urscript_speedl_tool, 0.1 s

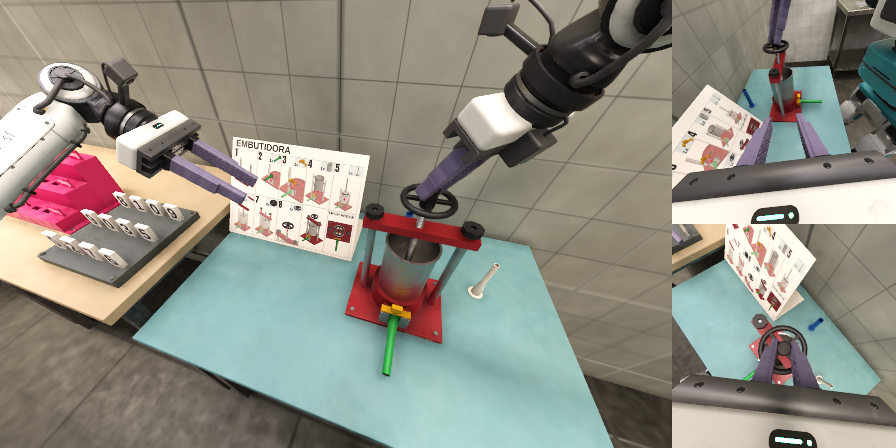R 162 212 317, -21 89 41, 89 0 46, 24. L -170 233 352, 82 57 -9, -11 0 -99, 45. Base. Camera 562, 0 68 73, 100 0 0

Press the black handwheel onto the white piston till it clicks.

speedl(in_tool([0.013, 0.000, -0.027, 0.00, 0.00, 0.00]), a=5) # right
rq_move(254) # right
speedl(in_tool([0.000, 0.000, 0.000, 0.00, 0.00, 0.00]), a=5) # left
rq_move(165) # left
set_base([0.000, 0.000, 0.00])
